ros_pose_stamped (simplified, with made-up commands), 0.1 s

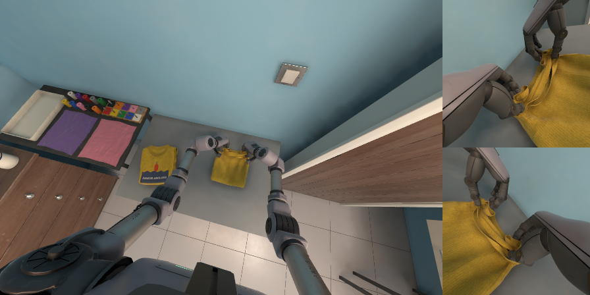R 542 -58 44, -10 10 -99, 85 53 -3, 17, tips 15 31 125, 22 62 125, 5 63 125, -12 63 121, -32 64 109. L 538 80 44, -9 -10 -99, -88 47 3, 18, tips 15 -31 124, 22 -63 125, 5 -63 125, -12 -63 121, -32 -65 110. Base. Camera 214 14 915, 35 9 -93, 25 -97 0
right_pose: {position: {x: 0.5424, y: -0.0576, z: 0.0439}, orientation: {x: -0.486, y: -0.871, z: -0.020, w: 0.066}}
right_gripper: {position: 0.0169}
right_thumb: {thumb_x: 0.0151, thumb_y: 0.0306, thumb_z: 0.1248}
right_index: {index_x: 0.0218, index_y: 0.0624, index_z: 0.1253}
right_middle: {middle_x: 0.0050, middle_y: 0.0628, middle_z: 0.1254}
right_ring: {ring_x: -0.0122, ring_y: 0.0627, ring_z: 0.1215}
right_little: {little_x: -0.0317, little_y: 0.0642, little_z: 0.1095}
left_pose: {position: {x: 0.5378, y: 0.0798, z: 0.0439}, orientation: {x: 0.512, y: -0.856, z: 0.021, w: 0.067}}
left_gripper: {position: 0.0176}
left_thumb: {thumb_x: 0.0150, thumb_y: -0.0305, thumb_z: 0.1245}
left_index: {index_x: 0.0219, index_y: -0.0632, index_z: 0.1253}
left_middle: {middle_x: 0.0050, middle_y: -0.0631, middle_z: 0.1250}
left_ring: {ring_x: -0.0122, ring_y: -0.0632, ring_z: 0.1214}
left_little: {little_x: -0.0317, little_y: -0.0646, little_z: 0.1096}
base: {forward: 0.0000, left: 0.0000, turn_left: 0.000}

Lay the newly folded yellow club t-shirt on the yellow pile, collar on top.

right_pose: {position: {x: 0.5465, y: -0.0565, z: 0.0439}, orientation: {x: -0.485, y: -0.872, z: -0.025, w: 0.062}}
right_gripper: {position: 0.0280}
right_thumb: {thumb_x: 0.0151, thumb_y: 0.0254, thumb_z: 0.1247}
right_index: {index_x: 0.0228, index_y: 0.0684, index_z: 0.1255}
right_middle: {middle_x: 0.0050, middle_y: 0.0687, middle_z: 0.1254}
right_ring: {ring_x: -0.0132, ring_y: 0.0688, ring_z: 0.1218}
right_little: {little_x: -0.0326, little_y: 0.0691, little_z: 0.1095}
left_pose: {position: {x: 0.5423, y: 0.0798, z: 0.0438}, orientation: {x: 0.512, y: -0.856, z: 0.028, w: 0.060}}
left_gripper: {position: 0.0279}
left_thumb: {thumb_x: 0.0150, thumb_y: -0.0250, thumb_z: 0.1245}
left_index: {index_x: 0.0229, index_y: -0.0679, index_z: 0.1253}
left_middle: {middle_x: 0.0050, middle_y: -0.0680, middle_z: 0.1250}
left_ring: {ring_x: -0.0132, ring_y: -0.0691, ring_z: 0.1214}
left_little: {little_x: -0.0327, little_y: -0.0692, little_z: 0.1096}
base: {forward: 0.0000, left: 0.0002, turn_left: 0.000}
